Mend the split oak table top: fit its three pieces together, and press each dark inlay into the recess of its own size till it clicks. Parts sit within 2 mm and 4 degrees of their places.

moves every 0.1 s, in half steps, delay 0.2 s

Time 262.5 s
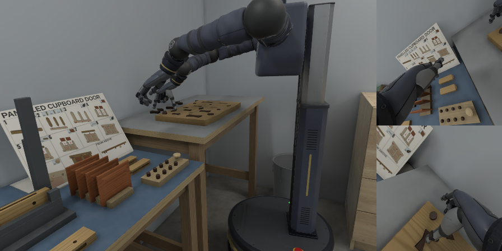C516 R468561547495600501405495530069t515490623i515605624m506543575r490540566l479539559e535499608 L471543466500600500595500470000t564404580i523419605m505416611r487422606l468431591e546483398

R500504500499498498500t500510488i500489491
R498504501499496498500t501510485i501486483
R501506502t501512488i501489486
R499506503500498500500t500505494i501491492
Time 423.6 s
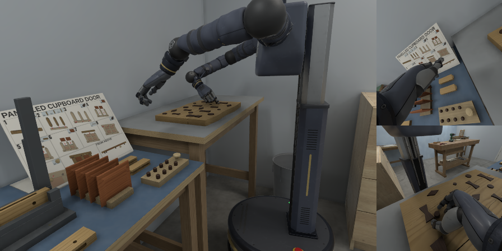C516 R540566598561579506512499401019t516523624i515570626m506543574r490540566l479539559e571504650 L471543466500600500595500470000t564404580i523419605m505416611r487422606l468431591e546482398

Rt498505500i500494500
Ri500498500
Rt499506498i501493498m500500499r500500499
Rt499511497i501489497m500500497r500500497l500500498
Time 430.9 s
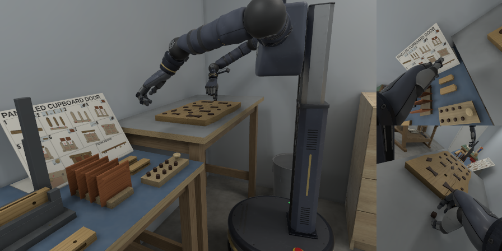C516 R543568644513599493465498406019t516523625i515570626m507543574r490540566l479539559e609483665 L470543466500600500595500470000t564404580i523419605m505416611r487422606l468431591e546482398

R492504503484500458500e420536481
R496506501487500466500e444538480
R497506499492500477500
R500502500497500488500
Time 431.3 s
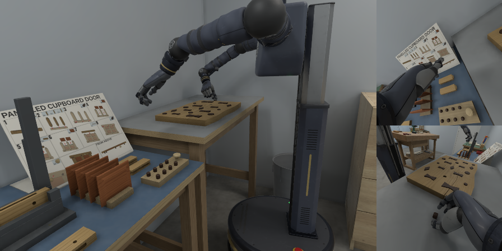C516 R542569645547586480464498407019t516523625i515570626m507543574r490540566l479539559e589489662 L470543466500600500595500470000t564404580i523419605m505416611r487422606l468431591e546482398

R500502500499500496500
hold
R500500500
hold
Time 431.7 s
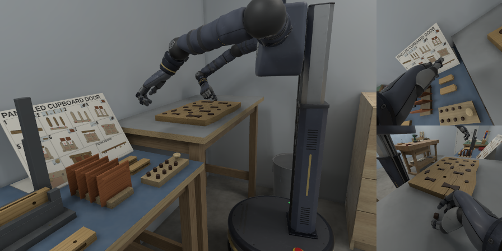C516 R542569644557579477464499407019t516523625i515570626m507543574r490540566l479539559e584493659 L470543466500600500595500470000t564404580i523419605m505416611r487422606l468431591e546482398

hold
R502508499500494500500
R502516496500490500500
R501518497
R500514500
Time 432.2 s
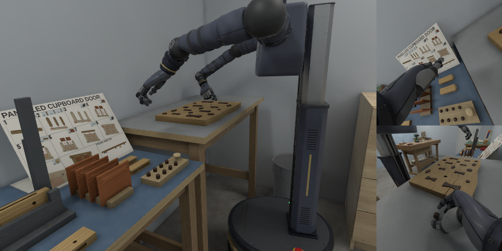C516 R542570644558579479467498406019t516523625i515570626m507543574r490540566l479539559e583493659 L471543466500600500595500470000t564404580i523419605m505416611r487422606l468431591e546482398

R500508500
hold
Rt499500500
hold
Rt498500500
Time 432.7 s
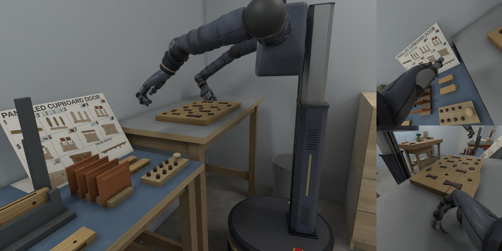C516 R542573644558579480468499405019t516523625i515570626m507543574r490540566l479539559e581495658 L471543466500600500595500470000t564404580i523419605m505416611r487422606l468431591e546482398

hold
Rt499505500i500494500
Rt499511500
Rt499506500i500493500
Rt498506499i500494499
Rt498503499i500496499
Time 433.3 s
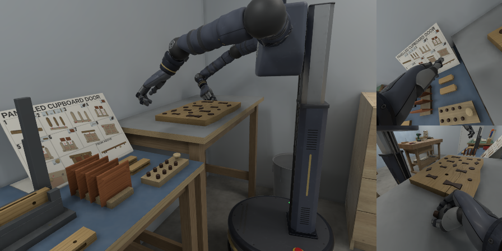C516 R542573644558579480468499405010t517529625i515565626m507543574r490540566l479539559e581495658 L471543466500600500595500470000t564404580i523419605m505416611r487422606l468431591e546482398

Rt499508498i501493498m500500499r500500499l500500499
Rt500512497i502489497m500500497r500500497l500500497
Rl501500497
Rt499507498i500494498m500500497r500500497
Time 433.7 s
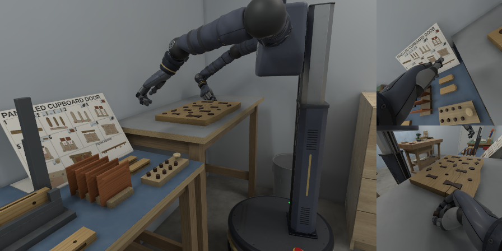C516 R542573644558579480468499405005t516532624i516561625m507543574r490540565l479539559e581495658 L471543466500600500595500470000t564404580i523419605m505416611r487422606l468431591e546482398

Rt499506498i500495498m500500497r500500497l501501498
Rt499505499i500496499m500500497l500500498
Rm500500497r500500497l500500498
Rm500500497r500501498l500501498
Rt499507498i501493498
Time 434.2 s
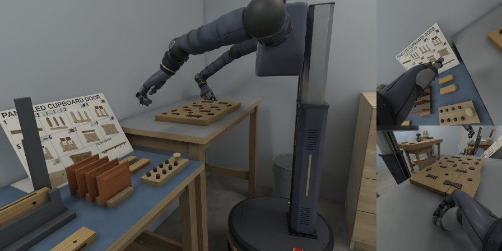C516 R542573644558579480468499405005t516532624i515561625m507544569r490540561l479539555e581495658 L471543466500600500595500470000t564404580i523419605m505416611r487422606l468431591e546482398

R500498500t499506498i501494498m500501498r499501499l500501499
R500494500501500504500t499505498i501495498r499501499
R503490501505500516500
R506486498509500528500t501505499
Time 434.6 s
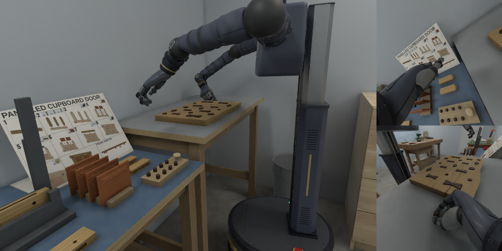C516 R542573644558579480468499405005t516532624i516561625m507544566r490541559l479541553e581495658 L470543466500600500595500470000t564404580i523419605m505416611r487422606l468431591e546482398

R509484499512500537500
R511486498515500545500t501506499
R509490496516500549500t501507498i501494498
R509492496515500552500t501509498i501492498m500500499r500501499l500501499
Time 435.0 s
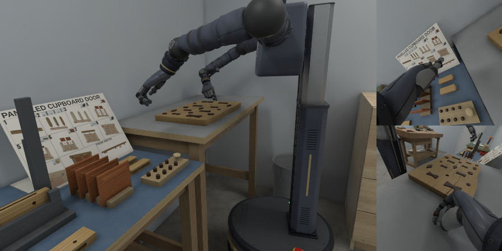C516 R543570644538592487469499405006t516532624i516561625m507545565r490541558l479541553e593490662 L471543466500600500595500470000t564404580i523419605m505416611r487422606l468431591e546482398

R511496498515500552500t501510497i501491497m500500498r500501498
R512498497515500552500t501511497i501490497l500501499
R511500495515500552500t501509497i501491497l500500499
R511502495517500551500t501507498i501492498r500501499
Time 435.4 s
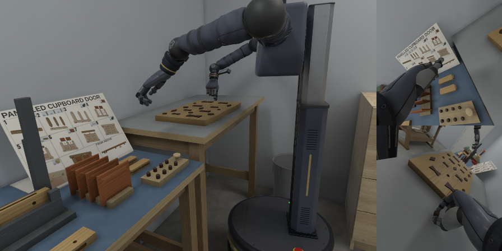C516 R543569644499600499469498405005t516533624i516561625m507545564r490542557l478542552e614486665 L471543466500600500595500470000t564404580i523419605m505416611r487422606l468431591e546482398

R509502496516500549500t501509497i501491497
R509504496513500549500t501510497i502489497
R509508496514500546500t501509497i502491497m499500499
R509512499514500543500t501507498i501492498
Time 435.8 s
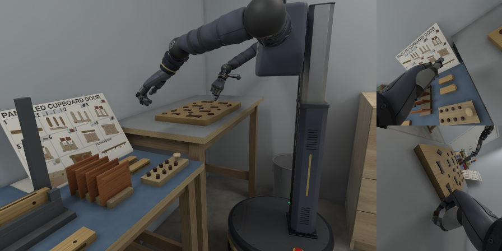C516 R544569643462592510470498405005t516533624i516561625m507545563r490543556l478542551e632483662 L471543466500600500595500470000t564404580i523419605m505416611r487422606l468431591e546482398

R506512501511500531500t500504499i500495499m499500500
R504510502509500521500m500500502r500499501l501500501e517510493 Le498500501
R502508499505498516500r500499502e519520492 Le500498500
R499506498503498512500m500500502l501499502e512520492
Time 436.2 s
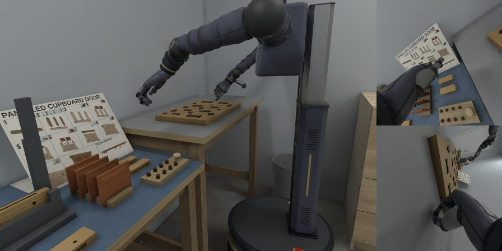C516 R545571644439577518470499405005t516532624i515561625m506545563r490543556l478541551e639482660 L471543466500600500595500470000t564404580i523419605m505416611r487422606l468431591e546482398

R502508499
R502506499
R499504498500500500500
hold
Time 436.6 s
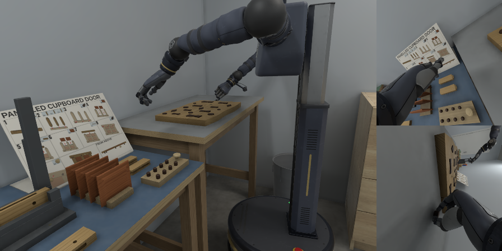C516 R545573643433572519471499404006t516532624i515561625m506545565r490542558l479541553e642485659 L471543466500600500595500470000t564404580i523419605m505416611r487422606l468431591e546482398

hold
hold
R501500502t501503500i501496499m500500502r500500501
Rl500500501
Ri500497499r500499501
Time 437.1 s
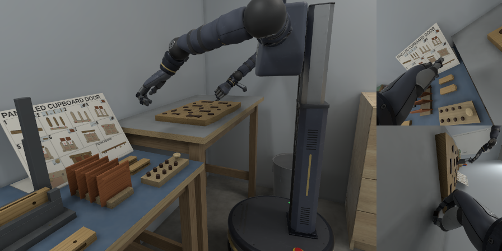C516 R545573643433572519471499404006t516532624i515561625m506545565r490542558l479540553e641485659 L471543466500600500595500470000t564404580i523419605m505416611r487422606l468431591e546482398

Rm500499501r500499501
hold
Rt500503499i500497499m500500501
Rt500501500i500499500m500501500
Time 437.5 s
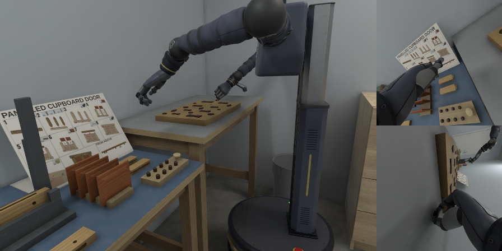C516 R545573643433572519471499404005t516532625i515561625m506544567r490541560l478540554e641485659 L471543466500600500595500470000t564404580i523419605m505416611r487422606l468431591e546482398

Rt500499500i500501500
Rt500497500i500502500
Rt501496500i500503500
Rt501495500i500504500
Rt500493500i500507500m500500502r500500502l500500502
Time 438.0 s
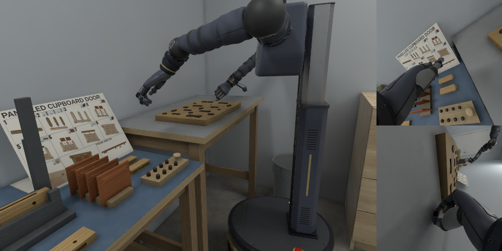C516 R545573643433572519471499404008t516531625i515563626m506544567r490541560l478540554e642485659 L471543466500600500595500470000t564404580i523419605m505416611r487422606l468431591e546482398

Rt499493500r500499504l500500503
Rm500500502r500499505
Rt499499500m500500502r500499503l500500502
Rm500500502r500500502
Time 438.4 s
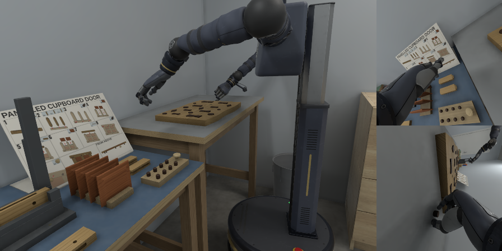C516 R545573643433572519471499404018t516524625i516569626m506544569r490541562l478540556e641485659 L471543466500600500595500470000t564404580i523419605m505416611r487422606l468431591e546482398

Rt500501500m500500502l500500501
R500498500m500500502l501499502
R500494500499500498500m500500502
R499490498498500494500m500500502
R496480501493500483500
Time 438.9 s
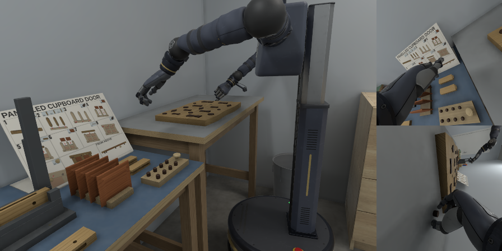C516 R545573643434572519471499404020t515523625i515571626m506544572r490540566l479540559e642485659 L471543466500600500595500470000t564404580i523419605m505416611r487422606l468431591e546482398

R493472500489500469500m500499501
R491468501485500455500
R491468504484500446500
R490468507483502442500
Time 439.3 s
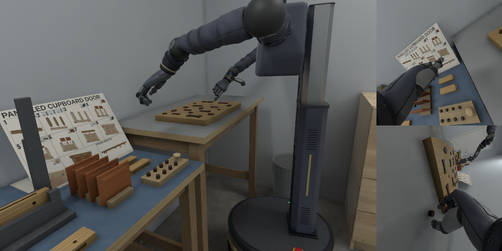C516 R544568643447583514471498404019t515523625i516571626m506544574r490540566l479539559e640483659 L471543466500600500595500470000t564404580i523419605m505416611r487422606l468431591e546482398

R491470504483502442500
R492476503484502451500
R492482503488500463500
R496490501493500478500
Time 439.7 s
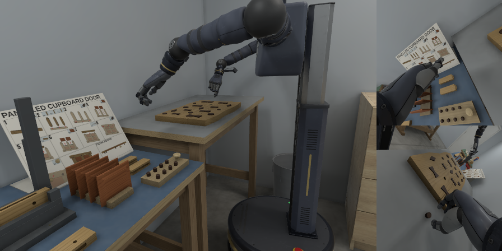C516 R544562644486599503470499405019t515523625i516571626m506543574r490540566l479539559e628483663 L471543466500600500595500470000t564404580i523419605m505416611r487422606l468431591e546482398

hold
hold
hold
hold
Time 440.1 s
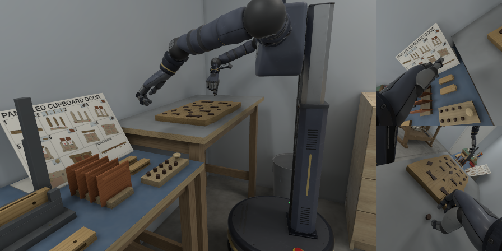C516 R544560644499600498469498405019t515523625i516571626m506543574r490540566l479539559e620483664 L470543466500600500595500470000t564404580i523419605m505416611r487422606l468431591e546482398

R500500500i500501500m500500501
Rt500494501i500508501m499500508
Rt499482502i502518502m498510531
Rt500472500i505527500m499538546
Rt500473497i506522498m499552539
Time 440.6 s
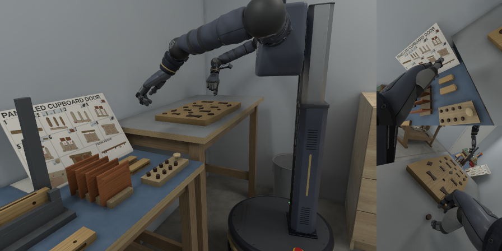C516 R544560644499600499469498405025t515519625i516576626m506543580r490540566l479539559e620483664 L470543466500600500595500470000t564404580i523419605m505416611r487422606l468431591e546482398

Rt500483497i506516497m502546518
Rt500492498m502528503
Rm501514500
hold
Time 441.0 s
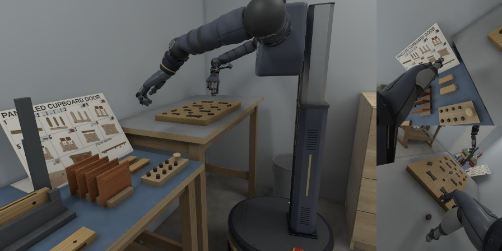C516 R544560644499600499469498405096t515489623i523604625m506596626r490540566l479539559e620483664 L470543466500600500595500470000t564404580i523419605m505416611r487422606l468431591e546482398

Rt500508501i500491501m500491500
Rt500511501i500488501
R500498500497500499500t500513500i500487500m500489499
R503498501t500512500i500489500m500489500
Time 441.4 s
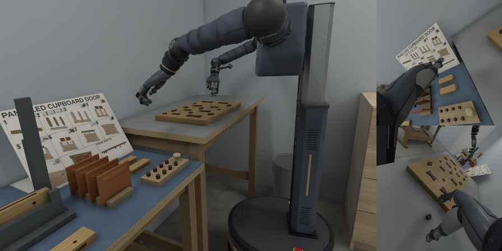C516 R544560644499600499469498405091t515493624i523600626m506599626r490540566l479539559e620483664 L471543466500600500595500470000t564404580i523419605m505416611r487422606l468431591e546482398

R503500501498500501500t500513500i500488500m500488500
R501500502497500502500t500514500i500488500m500488500
R501500502t500512500i500488500m500488500
R503504501496498501500t500501500i500498500m500496500
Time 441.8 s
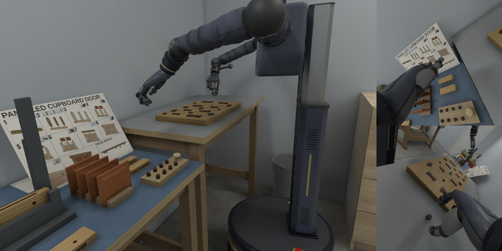C516 R544560644499600497469496405060t515509624i523584625m506585625r490540566l479539559e620483664 L471543466500600500595500470000t564404580i523419605m505416611r487422606l468431591e546482398

R503506501t500501500i500499500m500499500r500500499l500500499
R501506502t500503500i500496500m500495500r500500501l500499500
R500506500t500504500m500495500
R500506500t500504500m500496500r500500501l500500501
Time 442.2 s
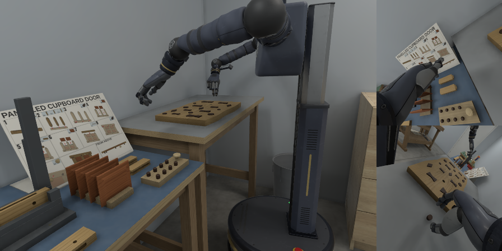C516 R544561644498600494470494405047t515516624i523577625m506578625r490540565l479539559e620483664 L470543466500600500595500470000t564404580i523419605m505416611r487422606l468431591e546482398

R500506500498500501500t500503500r500500499l500501500
R500506500t500501500r500500499
R500506500t500502500i500498500m500498500
R500506500t500501500i501500500m501500500
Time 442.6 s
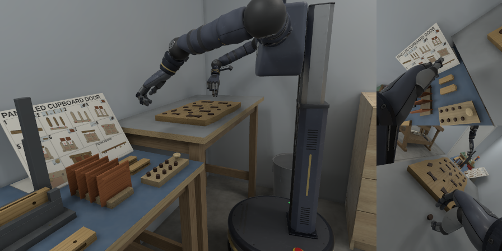C516 R544562644498600493470493405037t515520624i523573625m506573625r490540566l479539560e620483664 L471543466500600500595500470000t564404580i523419605m505416611r487422606l468431591e546482398

R500506500
R500506500i500501500m500501500
R500506500
R500504500
